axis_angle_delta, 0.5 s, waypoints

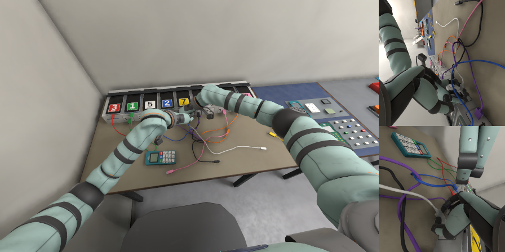R 576 -61 788, 17 4 -98, 2 100 4, 6, tips 16 25 91, 16 49 92, 6 38 53. L 528 -44 864, 72 0 -70, 1 100 0, 18, tips 14 -18 91, 14 -61 92, 5 -37 62. Base. Head -9 46. Camera 153 -12 1331, 57 -10 -82, -15 -99 2

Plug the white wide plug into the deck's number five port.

right position: 1.7 -0.5 -0.8; rotation: 0.51 -0.85 -0.14 3.7; gripper: 0.0; thumb: 0.1 0.7 -0.3; index: 0.0 -0.8 -0.4; middle: 0.0 0.0 0.0
left position: 0.2 -0.2 -0.1; rotation: -0.05 -1.00 0.03 0.2; gripper: 1.8; thumb: 0.0 0.0 0.0; index: 0.0 0.0 0.0; middle: 0.0 0.0 0.0
base: 0.0 0.0 0.0
